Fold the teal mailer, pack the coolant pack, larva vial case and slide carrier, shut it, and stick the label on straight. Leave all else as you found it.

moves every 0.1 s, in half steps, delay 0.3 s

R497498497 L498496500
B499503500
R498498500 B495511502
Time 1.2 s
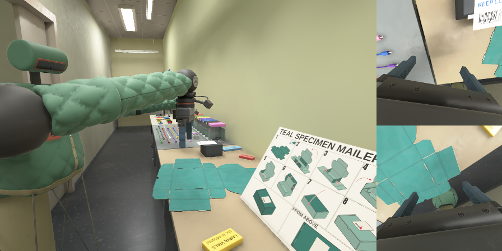C510 R501548436500600500481500402110e429511333 L496574590500600500481500402110e398536667

R498496502 B491523503
L495498505 B486534504
B483542505
B481546507
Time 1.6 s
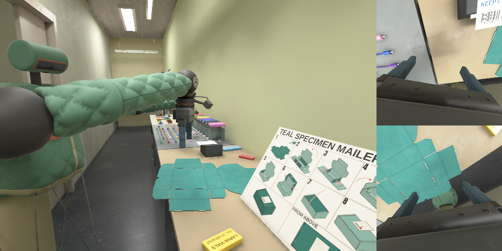C510 R500549440500600500481500402110e429511339 L495573594499600501481500402110e395535673

B480549508
B480548507
B482544506
B485537505
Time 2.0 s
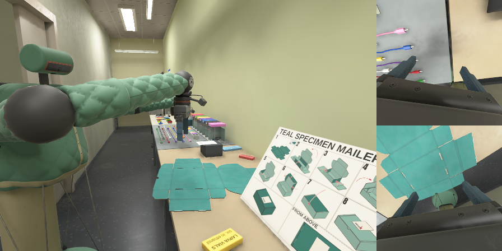C510 R497548465500600500483500401110e427510360 L488574618500600500483500401110e388535693

B489528505
B493516503
hold
hold
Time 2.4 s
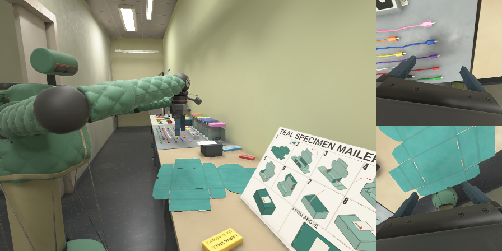C510 R494548483500600500484500401110e425511377 L483574637500600500484500401110e383536711

hold
hold
hold
hold
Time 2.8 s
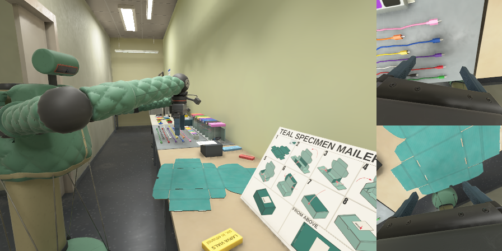C510 R494548484500600500485500401110e425511379 L483573638500600500485500401110e382536712

hold
hold
hold
R496498499
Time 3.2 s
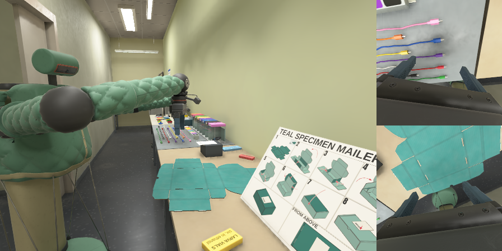C510 R493548485500600500485500401110e426511380 L482574639500600500485500401110e381536713

R495498505504502501500
R491498512506504501500e506502508
R490498516510506502500e505502505
R485496521514506503500e503504503
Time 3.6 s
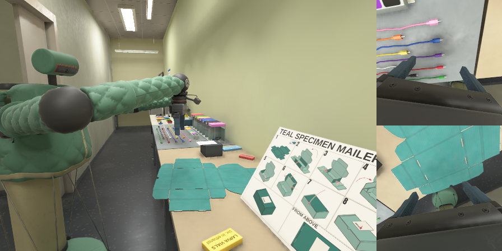C510 R493548485500600501484501401110e425511379 L483574638500600500485500401110e381536712

R484498527519510506500e502506500
R480498533523512509500e502508500
R477494538525514510500e500504500
R473490545528518510500e498506498
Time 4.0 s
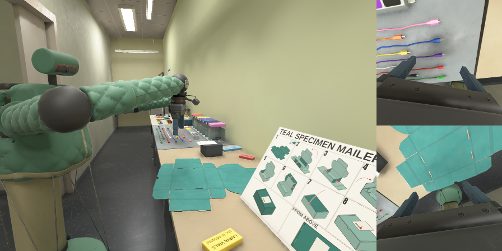C510 R491548490497599510479509403110e425510379 L482574638500600500485500401110e381535712

R470484551531522515500e498504498
R469478555537524518500e497504495
R469472555538526521500e495506493
R471466557539530525500e495508493
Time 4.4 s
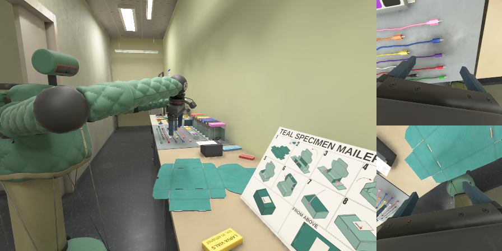C510 R486547500491595530465525410110e423510377 L482574638500600500485500401110e381536712

R470458559541534530500e495508493
R474450560544538534500e495510493 L498498500
R480442555545540539500e492506490
R484434552545542545500e492508490
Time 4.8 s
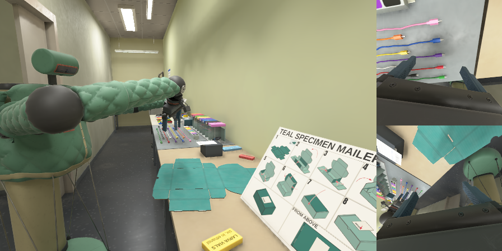C510 R480541512485581557442539429110e421510374 L482574638500600500485500401110e381536712

R490426547546544549500e492510490
R500422539545546555500e492514488
R510420527546546559500e490512488
R521420517545548563500e489508487
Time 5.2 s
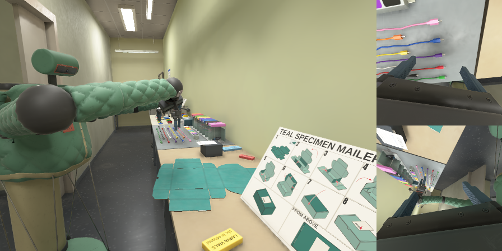C510 R477528523485554583414534462110e418510371 L482574639500600500485500401110e381536712

R533424507546550568500e489510487
R544428495545550572500e490514488
R553440483545550576500e490514488
R560454470544550577500e489512487
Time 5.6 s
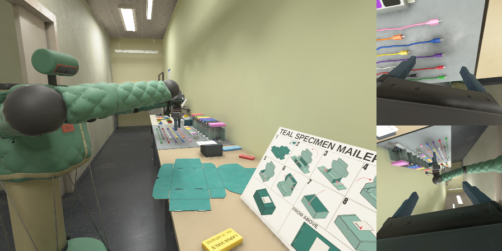C510 R482513528500521598400496501110e414510367 L482574639500600500485500401110e381536712

R567468458546550580500e489514487
R569484450545550582500
R568502442543550583500
R567520429542552585500
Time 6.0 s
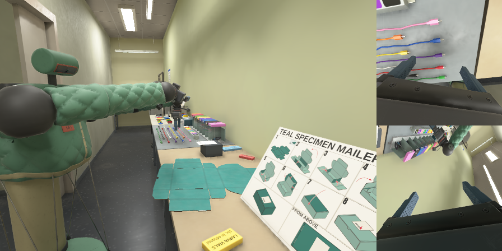C510 R495503522530499595423440523110e410510363 L482574639500600500485500401110e381535712

R569538413544554588500
R570560399546558588500
R562578387544558586500
R550594378544560586500
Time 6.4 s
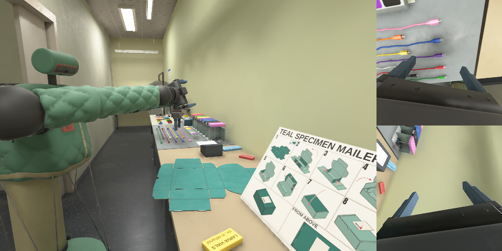C510 R509507508563501577482403516110e406511360 L482574639500600500485500401110e381535712

R531602378543562581500
R511606386538562578500
R492610390534560575500
R476610394531560572500
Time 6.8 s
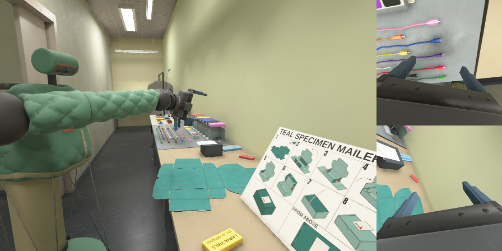C510 R520526485583526550541411479110e401515355 L483574638500600500485500401110e381535712

R462608395529560570500
R452602401524558565500
R443596405519556562500
R436588412516556559500
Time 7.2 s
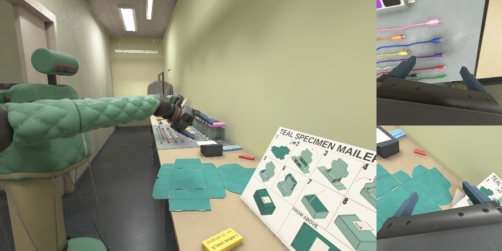C510 R517549463575561525561449439110e395519351 L482574639500600500485500401110e381535712

R430576419514552554500
R428566429511548550500
R428556437508542547500
R430546445505538542500
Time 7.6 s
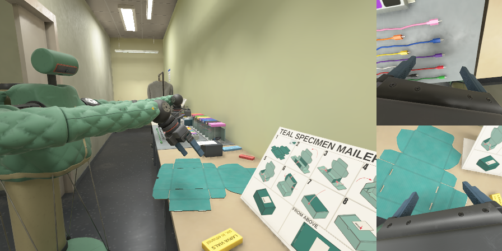C510 R504568445551585509546482413110e390522347 L483574639500600500485500401110e381535712

R433538452503534540500e491520494
R439528460500530535500
R448520466500524529500
R451516473501522525500
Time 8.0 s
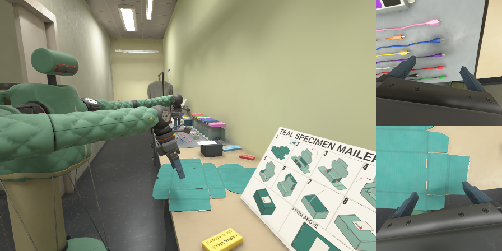C510 R490579433524597503522497402110e385525344 L482574639500600500485500401110e381535712

R458514478500518520500
R469508483500512516500
R478504487499508512500
R486500491500506508500
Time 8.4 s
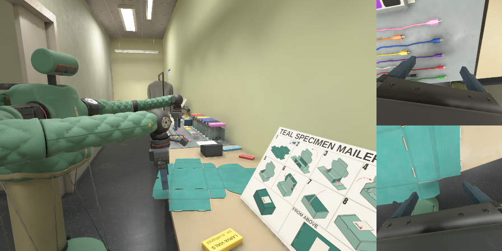C510 R480583428506600500506500400110e382526343 L482574639500600500485500401110e381536712

R493498496
R497498497
hold
hold
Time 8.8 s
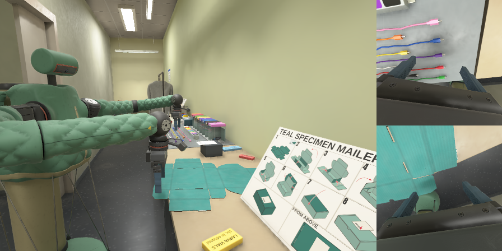C510 R477584426500600500502500400110e382526343 L483574639500600500485500401110e381536712

hold
hold
R496496499
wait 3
R497502497500500500460 L504500454500498500494
R497508497500500500460 L510506408500496500500
R498514498500500500460 L514510382
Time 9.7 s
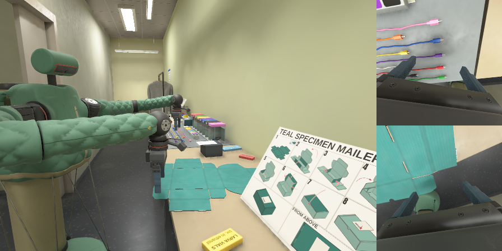C510 R477583426500600500502500400110e382526342 L482574639500600500485500401110e381536712

R500514498500500500460 L514510382500496500500
R498510500500500498460 L513508386500496500500
R496508499500500498460 L511508388500496500500
R496510499500500500460 L511508388500496498500e596538435
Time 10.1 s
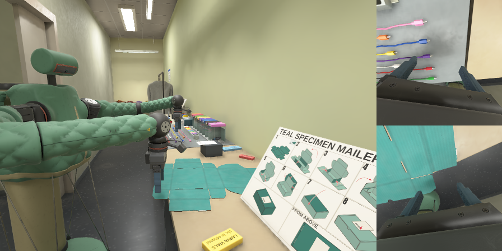C510 R477586426499600500502500400070e382527343 L485576621499600500487500401104e398544705

R498512500500500500476 L513510386500496498500
R498510500 L516508385500496500500
R498508498 L513510386500496500500e592532420
R498506500 L513508386500496500500e586506425
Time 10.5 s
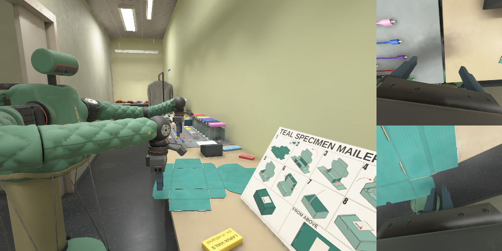C510 R477588426500600500502500400000e382529343 L488578598500600501490501400104e416552694

R496506499 L513508386500496500500e586500419
R496506499 L513508386500496500500e582494418
R498506500 L513510388498496498500e576490417
R498504502 L514508390498496498500e570498415
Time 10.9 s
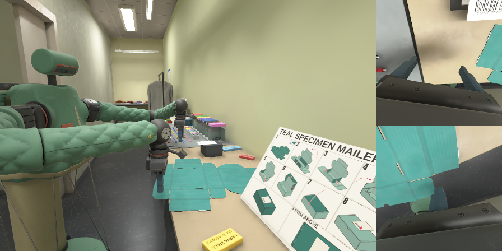C510 R477591426500600500502500400000e382529342 L492581574499600501493501400104e434554678

R498504502 L515508389500496500500e570512405
R498506500 L514510390500496500500e565518400
R500506500 L513510388500496500500e563496399
R498506502 L513508388498496498500e559478402
